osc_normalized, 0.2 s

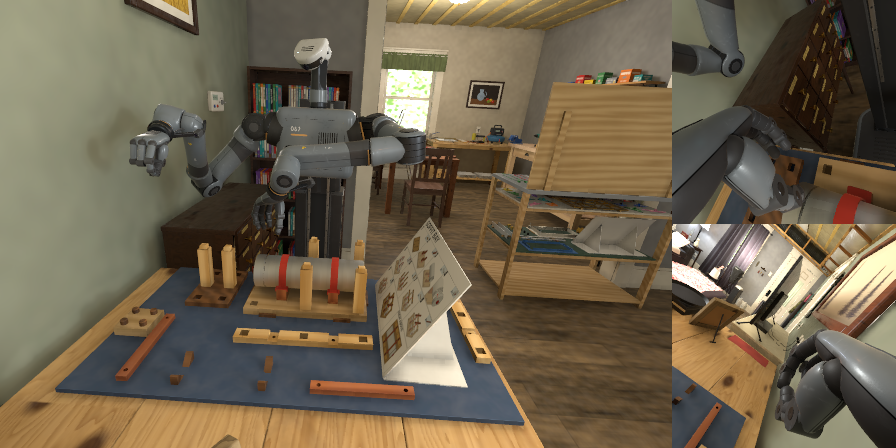R 539 -361 1125, 42 4 -91, 90 8 42, 0, tips 16 40 107, 24 51 108, 6 44 69, -13 41 61. L 364 -97 944, 0 0 -100, 69 72 0, 47, tips 17 -15 123, 26 -78 124, 6 -79 125, -15 -78 121. Base. Camera 1332 159 1322, -94 -5 -34, -7 100 5

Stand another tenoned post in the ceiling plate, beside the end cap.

[0.000, 0.000, 0.000, 0.000, 0.000, 0.000, 1.00, 0.000, 0.000, 0.000, 0.000, 0.000, 0.000, 0.000, 0.000, 0.000, 0.000, 0.000, 0.000, 0.082, -0.213, 0.018, 0.009, -0.002, 0.330, 0.02, 0.000, 0.000, 0.000, 0.000, 0.000, 0.000, 0.000, 0.000, 0.000, 0.000, 0.000, 0.000, 0.000, 0.000, 0.000]
